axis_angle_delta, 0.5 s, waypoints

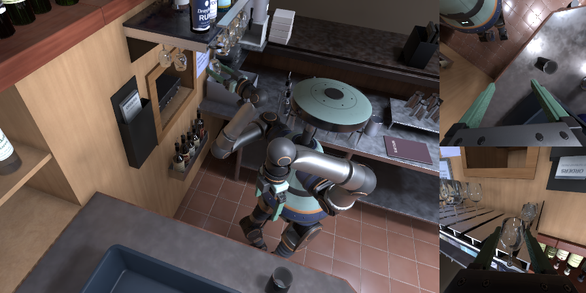R 298 -329 424, 36 -93 10, 93 36 0, 50. L 382 232 302, 0 0 -100, 0 100 0, 80. Camera 732 583 1020, -32 -62 -72, -90 43 4

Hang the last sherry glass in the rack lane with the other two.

right position: 3.9 -4.0 -0.2; rotation: 0.98 -0.20 0.06 0.5; gripper: 4.5
left position: 0.0 0.0 0.0
